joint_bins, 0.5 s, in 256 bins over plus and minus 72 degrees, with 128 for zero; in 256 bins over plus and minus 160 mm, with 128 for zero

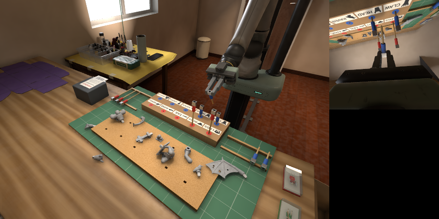R joints -13 14 -17 138 -4 -41 14, 576 -23 157, 93 -4 -36, 9 99 12, 13. Torso joints 449. Base. Camera 1122 138 491, -66 -44 -61, -56 83 0

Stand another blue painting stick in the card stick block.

141 154 123 130 121 65 127 0 128 128 128 128
